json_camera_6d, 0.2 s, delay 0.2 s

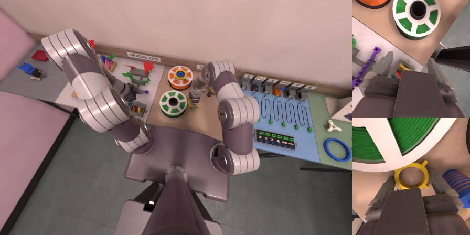R 133 -118 910, 0 36 93, -2 -93 36, 94. L -216 -117 748, 49 25 83, 21 90 -39, 94. Base. Camera 823, 0 -36 -93
{"right": {"position": [0.133, -0.118, 0.910], "rotation": [-1.000, 0.022, -0.010, -0.024, -0.932, 0.362], "gripper": 0.094}, "left": {"position": [-0.216, -0.117, 0.748], "rotation": [0.843, -0.368, -0.391, 0.211, 0.897, -0.389], "gripper": 0.094}, "base": [0.000, 0.000, 0.000]}

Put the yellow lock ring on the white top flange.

{"right": {"position": [0.133, -0.118, 0.910], "rotation": [-1.000, 0.023, -0.009, -0.024, -0.934, 0.356], "gripper": 0.045}, "left": {"position": [-0.216, -0.117, 0.748], "rotation": [0.844, -0.368, -0.391, 0.211, 0.897, -0.389], "gripper": 0.094}, "base": [0.000, 0.000, 0.000]}
